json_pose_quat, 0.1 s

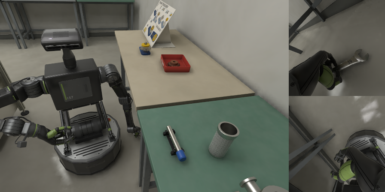R 347 -72 677, -8 100 -4, 13 -3 -99, 36, tips 15 21 124, 24 72 125, 6 72 125, -10 40 66, -22 39 60. L 9 435 16, 0 -1 -100, 67 -74 1, 6, tips 18 -32 107, 19 -61 107, 7 -44 65, -10 -42 58, -22 -41 52. Base. Camera 959 16 1325, -71 35 -61, 41 91 4
{"right": {"position": [0.347, -0.072, 0.677], "rotation": [0.693, -0.716, -0.075, -0.013], "gripper": 0.036, "thumb": [0.015, 0.021, 0.124], "index": [0.024, 0.072, 0.125], "middle": [0.006, 0.072, 0.125], "ring": [-0.010, 0.040, 0.066], "little": [-0.022, 0.039, 0.060]}, "left": {"position": [0.009, 0.435, 0.016], "rotation": [0.004, 0.933, 0.360, 0.001], "gripper": 0.006, "thumb": [0.018, -0.032, 0.107], "index": [0.019, -0.061, 0.107], "middle": [0.007, -0.044, 0.065], "ring": [-0.010, -0.042, 0.058], "little": [-0.022, -0.041, 0.052]}, "base": [0.000, 0.000, 0.000]}

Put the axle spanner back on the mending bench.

{"right": {"rotation": [0.693, -0.717, -0.075, -0.013], "middle": [0.006, 0.073, 0.125], "little": [-0.021, 0.039, 0.059]}, "left": {"position": [0.010, 0.436, 0.033], "rotation": [0.005, 0.933, 0.360, 0.002], "gripper": 0.000, "thumb": [0.018, -0.035, 0.105], "index": [0.019, -0.057, 0.106], "middle": [0.007, -0.045, 0.064], "ring": [-0.010, -0.043, 0.057], "little": [-0.021, -0.041, 0.053]}}
